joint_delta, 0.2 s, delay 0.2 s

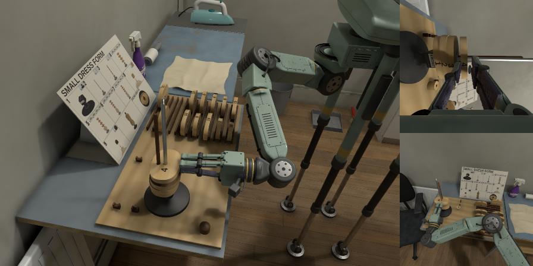R joints -26 112 -115 91 -148 105 25, 696 505 161, 100 -1 -2, 2 0 100, 22. Torso joints 602. Base. Camera 643 1059 756, 3 -76 -65, -100 -8 4

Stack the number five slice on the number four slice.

R611534600639603509515508 B500500500
